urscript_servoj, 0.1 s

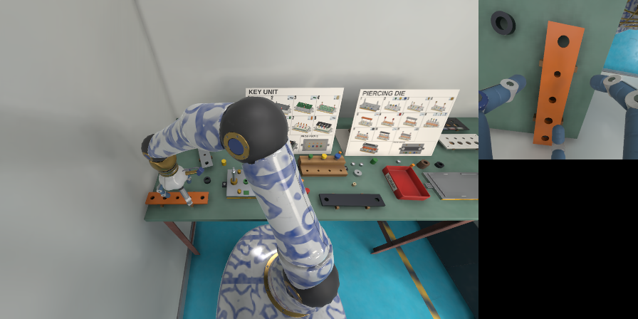R joints -38 30 20 102 -13 51 -97, 335 366 75, 0 -1 -100, -94 33 0, 87, tips 0 -52 146, 45 26 147, -45 26 147. Torso joints 520. Base. Camera 15 151 687, 61 0 -79, 0 -100 0
servoj([-0.6553, 0.5184, 0.3539, 1.7842, -0.2303, 0.8920, -1.6874])
rq_move(98)
set_thumb([0.000, -0.052, 0.146])
set_index([0.045, 0.026, 0.147])
set_middle([-0.045, 0.026, 0.147])
set_torso([0.520])
set_base([0.000, 0.000, 0.0000])

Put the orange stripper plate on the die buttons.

servoj([-0.6556, 0.5510, 0.3907, 1.7603, -0.2693, 0.8933, -1.8018])
rq_move(97)
set_base([0.000, 0.000, -0.0001])
